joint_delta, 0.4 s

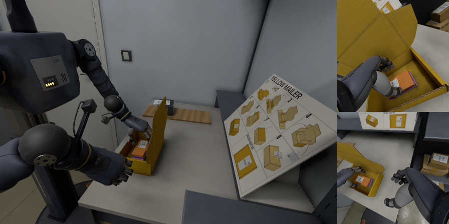R joints 28 47 -20 113 77 -83 49, 468 -176 202, -37 59 -72, 92 14 -36, 59, tips 15 10 125, 21 84 125, 4 84 125, -13 85 121, -28 87 109. L joints 16 18 -49 123 -12 -93 53, 451 60 85, 13 1 -99, -99 -5 -13, 65, tips 15 -7 124, 21 -87 125, 4 -88 125, -13 -86 122, -27 -87 109. Torso joints 778. Base. Camera 702 -479 564, -21 86 -47, 97 26 4

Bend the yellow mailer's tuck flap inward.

R499452531470602461828499t500500500i500499500m500500500r500500500 L416593428498184704669485t500491500i500507500m500507500r500505500l500505500 B500500500
